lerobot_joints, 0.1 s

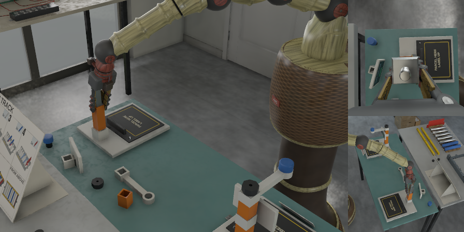R joints 4 71 10 40 -23 51 -108, 892 -143 173, 15 -31 -94, -89 -45 1, 35. Torso joints 353. Base. Camera 1009 1295 1050, -24 -80 -55, -96 28 1
{"j1.pos": 4.0, "j2.pos": 70.8, "j3.pos": 10.0, "j4.pos": 39.6, "j5.pos": -22.8, "j6.pos": 51.3, "j7.pos": -107.9, "grip.pos": 26, "t1.pos": 353.5, "forward.pos": 0.0, "left.pos": 0.0, "turn_left.pos": 0.0}

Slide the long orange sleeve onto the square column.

{"j1.pos": 4.0, "j2.pos": 71.2, "j3.pos": 9.9, "j4.pos": 39.4, "j5.pos": -22.7, "j6.pos": 51.4, "j7.pos": -108.0, "grip.pos": 41, "t1.pos": 353.3, "forward.pos": 0.0, "left.pos": 0.0, "turn_left.pos": 0.0}
